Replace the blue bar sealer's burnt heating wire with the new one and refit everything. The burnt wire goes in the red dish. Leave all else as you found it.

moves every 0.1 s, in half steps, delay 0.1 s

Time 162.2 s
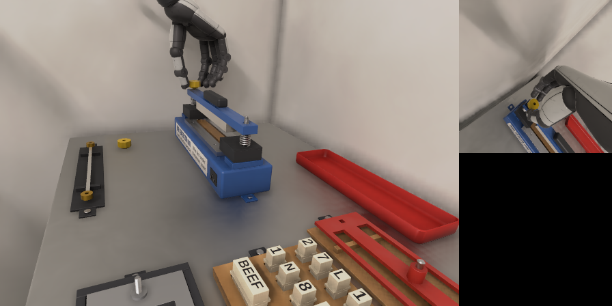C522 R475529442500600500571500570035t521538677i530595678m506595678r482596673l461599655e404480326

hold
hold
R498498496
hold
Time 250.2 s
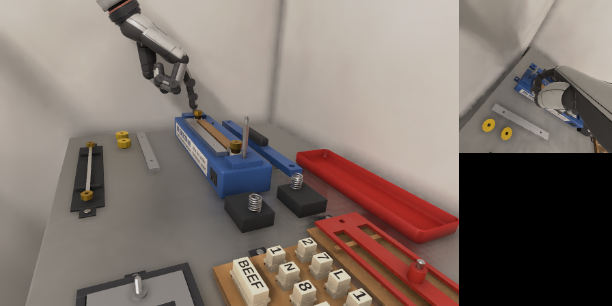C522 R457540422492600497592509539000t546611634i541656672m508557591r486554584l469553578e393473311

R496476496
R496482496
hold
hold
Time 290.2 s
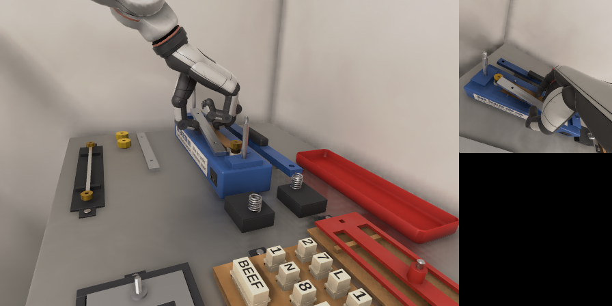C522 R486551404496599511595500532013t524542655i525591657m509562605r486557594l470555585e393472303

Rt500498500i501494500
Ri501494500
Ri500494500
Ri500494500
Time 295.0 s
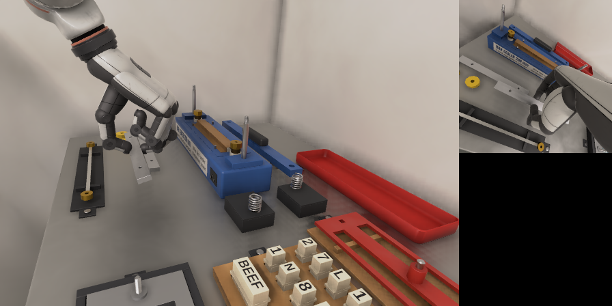C522 R456558377482598501593517534005t524545655i526579656m509564589r485561579l469559572e375472280

R500552498
R500530498
R500512498
hold
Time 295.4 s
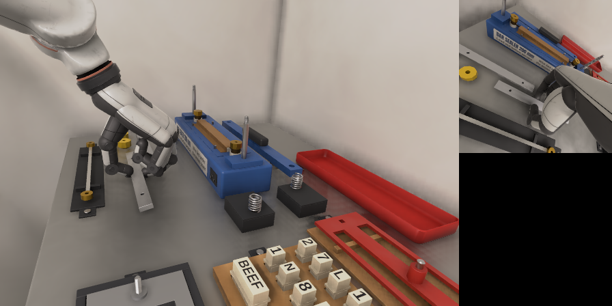C522 R456567377481598501592517534005t524545654i526580656m509564589r485561579l469559572e376472282

hold
R500498500
hold
hold
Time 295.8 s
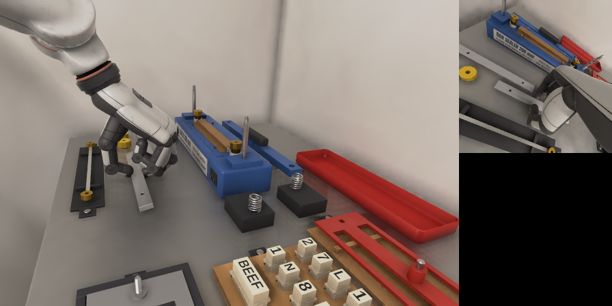C522 R456567377481598501593517534005t524545654i526580656m509564589r485561579l469559572e376472282

R500500498
Rt503512494i501494498
Rt501506497i500497499
Rt500499500i500500501
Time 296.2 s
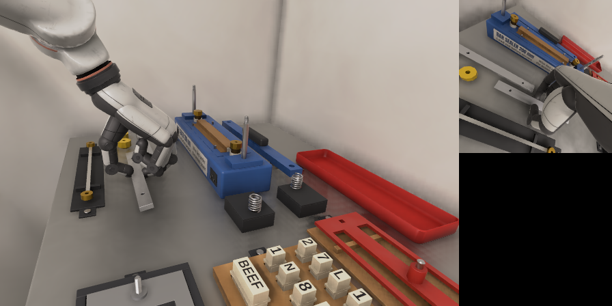C522 R456567377481598501593517534006t524545654i526580656m509564589r485561579l469559572e376472282

Ri500501500
Rt500498500i500502500
Rt500498500i499503500
Rt500496500i499505500
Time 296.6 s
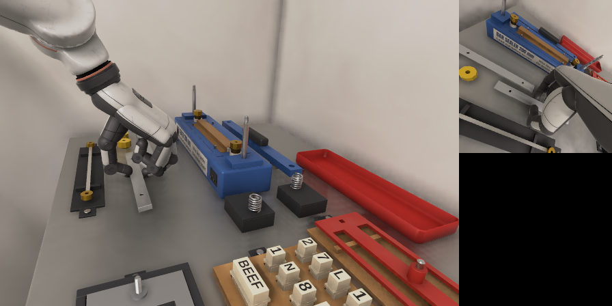C522 R456567376481598501593517534008t524543654i526581656m509564589r485561579l469559572e376472282

Rt500493500i498514500m500498507r501497504l500497504
Rt500496500i498515500m500497510r501496506l501496505
Rt501500500i498513501m500498511r501499507l500499506
Ri499509501m499500509r500499504l501500504
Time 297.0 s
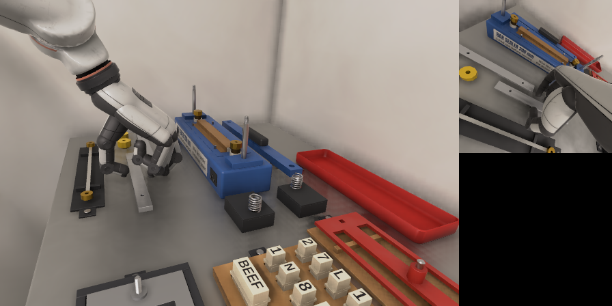C522 R456567377481598501593517534018t524538654i524594655m509561597r486558584l469556577e376472282

R500488498t500502500i499506502m499501506r499500503l501500502
R500472498i499504502m500501504r499500503l501500502
R509448507500500498500i500497501m500500502r500500503l501500502
R518432518500498496500i501494500r500500503l500500502
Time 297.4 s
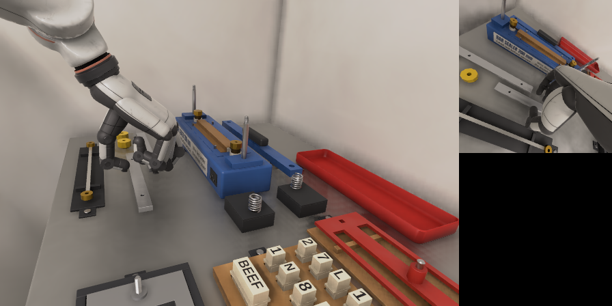C522 R456563376482598501593517534020t524540655i523600657m509562604r486558589l469556580e376472281

R533436533499496492500r500500503l500500502
R549448549499496486500i500497499r500500503l500500503
R558456560500494482500i500498500
R560458560500494482500r500499502
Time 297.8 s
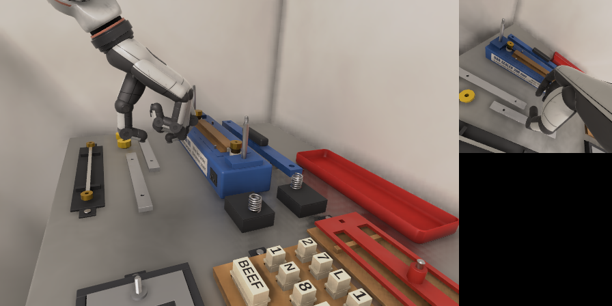C522 R465550385490599500593510536017t524540655i524595656m509562605r486558593l469556584e379471285

R564464559502496484500i500499500l501499501
R569478557501498488500
R571490555
R567500551
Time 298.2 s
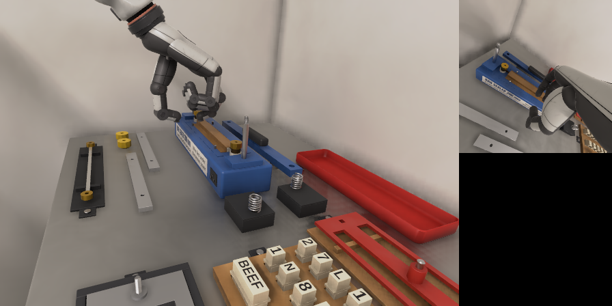C522 R479544398499600499592501539016t524540655i524594657m509561605r486557594l470555585e388471297

R556502540
R540502526
R521500512
hold
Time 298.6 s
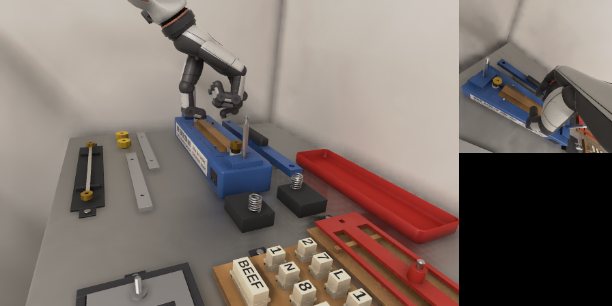C522 R490544406499600499592501539016t524540654i524594657m509561605r486557594l470555585e397473308

R500498498
R498498498502500498500
hold
R500498498
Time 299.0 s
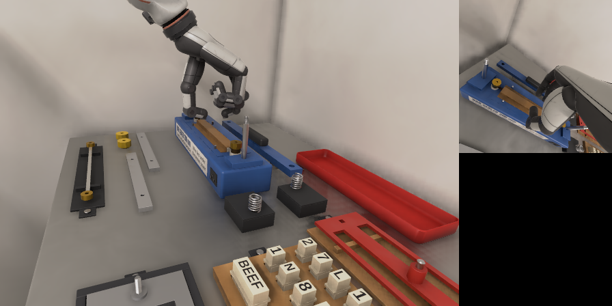C522 R491544406500600500592500539016t524540654i524594657m509561605r486557594l470555585e397473308

hold
hold
R498518498i500499500
R500536496t500501500
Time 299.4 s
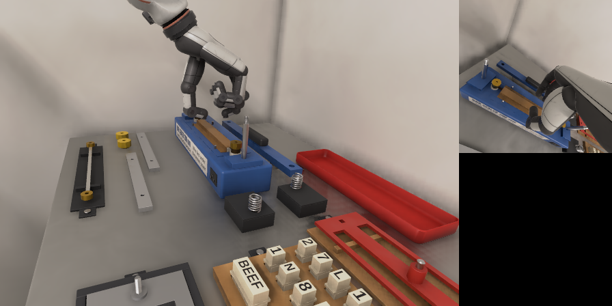C522 R491545406500600500592500539016t524540654i524594657m509561605r486557594l470555585e397473308

R500540498t501505498i501495498m500500498r500501497l500501497
R500530498t500501500i500498500m500500501r500500499l500500499
R498516498t501504499i501495498m500500498r500500498l500500498
Rt500499501i500501501m500501502r500500502l501500502
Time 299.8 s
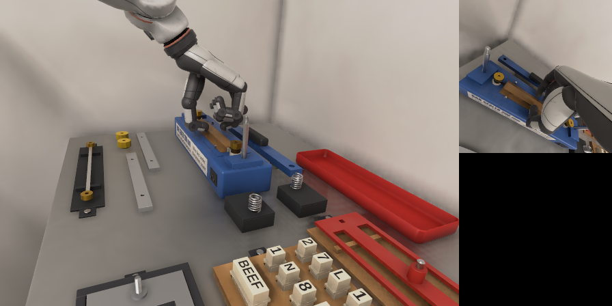C522 R491553406500600500592500539012t524543654i525591656m509561604r486557592l470555583e398473309

hold
hold
Rt500502500i500497500
Rt500505500i500495500
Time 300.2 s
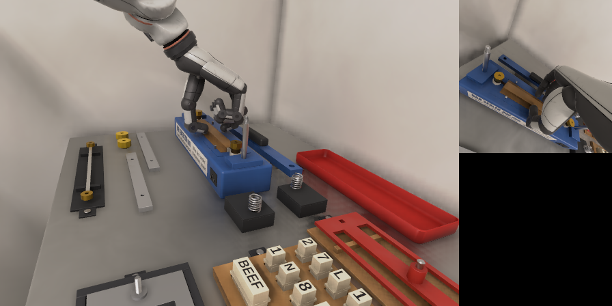C522 R491553406500600500592500539013t524542654i525592657m509562606r486557594l470556585e398473309

Ri500495500
Ri501495500
R500498498t500502500i501495500
Rt500497500i501495500
